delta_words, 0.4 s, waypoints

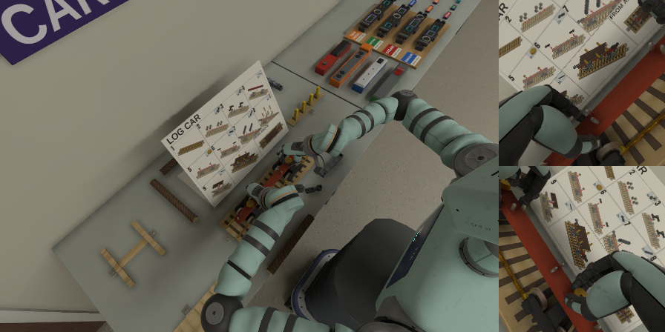R 98 779 455, -6 100 3, -91 -7 41, 10, tips 18 30 103, 19 49 104, 6 56 105. L -12 795 331, -5 100 4, 76 7 -65, 10, tips 14 -23 104, 13 -53 105, 5 -38 53. Base. Camera 1711, -4 87 49, 100 4 0

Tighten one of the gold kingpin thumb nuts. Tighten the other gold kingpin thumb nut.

R right 0 tipaway 0 open 2t500499500i500501500m500502500 L down 3 tipaway 0 close 10t503471488i505527487m500500501 B500500500
